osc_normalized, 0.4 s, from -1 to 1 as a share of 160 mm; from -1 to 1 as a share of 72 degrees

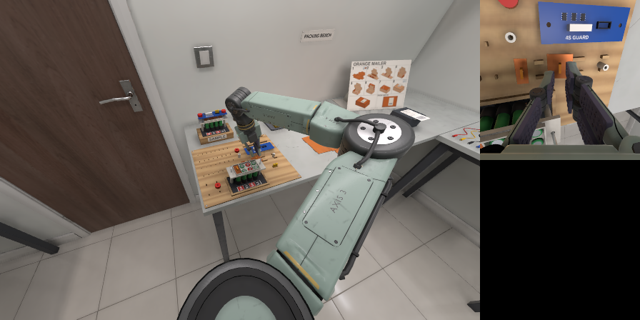R 765 -18 60, 13 -26 -96, 40 -87 29, 15. Base. Head 4 44. Camera 238 6 518, 72 5 -70, 7 -100 0

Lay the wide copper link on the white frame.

[0.010, -0.011, -0.039, 0.000, 0.000, 0.000, 0.75, 0.000, 0.000, 0.000, 0.000, 0.000]
